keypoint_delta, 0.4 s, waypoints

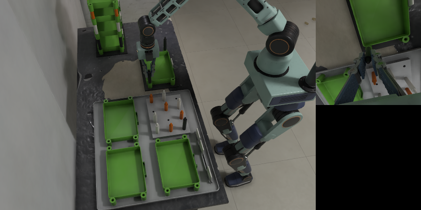R -54 1014 969, 0 100 1, 99 0 17, 15. Base. Camera 1128, -1 80 60, 100 1 0

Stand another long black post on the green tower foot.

R500505500515500503485501497
